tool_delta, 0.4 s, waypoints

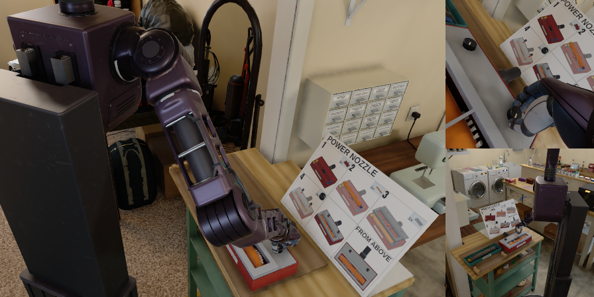R 197 782 669, -1 100 0, 70 1 71, 17, tips 11 24 104, 20 53 105, 5 53 105, -9 36 47, -18 36 43. Base. Camera 854, 2 56 83, 100 -4 0

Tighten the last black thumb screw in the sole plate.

R501499500500499590485t503514496i499494498m500495498r500500500l500500500 B500500500
